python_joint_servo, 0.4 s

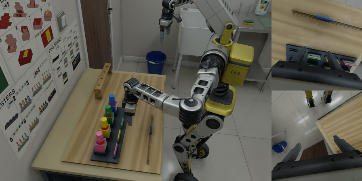R joints 132 32 -109 103 -55 87 -115, 389 -109 295, 0 0 -100, 0 100 0, 110. L joints 69 90 -76 108 88 -84 36, 348 451 93, 1 0 -100, -31 95 0, 70. Torso joints 441. Base. Camera 19 1125 899, 32 -70 -64, -90 -43 2
right.servo_j([2.301, 0.552, -1.905, 1.801, -0.960, 1.526, -2.013])
right.gripper.move(0.110)
left.servo_j([1.209, 1.576, -1.319, 1.887, 1.536, -1.461, 0.624])
left.gripper.move(0.070)
torso.move(0.441)
base.move(0.000, 0.000, 0.000)

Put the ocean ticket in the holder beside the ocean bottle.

right.servo_j([2.300, 0.552, -1.905, 1.801, -0.961, 1.525, -2.013])
left.servo_j([1.232, 1.832, -1.468, 2.225, 1.501, -1.338, 0.722])
